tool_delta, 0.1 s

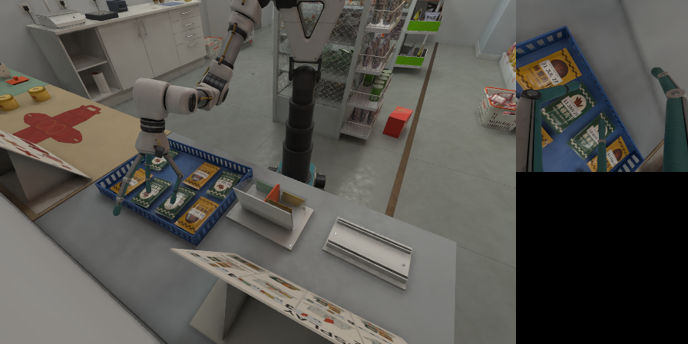R -323 523 466, -19 91 -36, -98 -19 1, 135, tips 0 -56 199, 95 55 195, -48 28 200. Base. Camera 617, -2 68 74, 100 3 0

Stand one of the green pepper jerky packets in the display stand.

R500498517506490499499t500500500i500500500m500500500 B500500500
